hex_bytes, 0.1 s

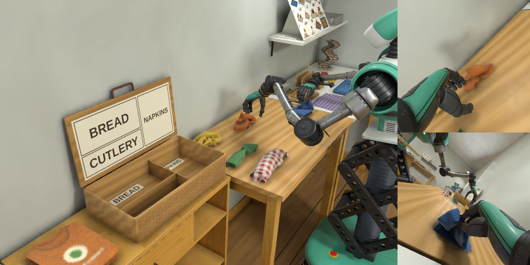R 604 857 2012, -40 74 -53, -44 -67 -60, 0, tips 20 46 125, 27 57 127, 4 44 123, -12 47 121, -28 49 109. L 281 794 1731, 0 100 0, 68 0 -73, 50, tips 15 -14 125, 21 -79 125, 4 -79 126, -13 -79 122, -28 -82 110. Base. Camera 1712, 0 46 89, 100 0 0

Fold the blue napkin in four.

7EA8AB80687E7E882AFFF8008008008008008008008008008008008008008008008008008008008008007A7800800800800800800800800800800800800800800800800800800
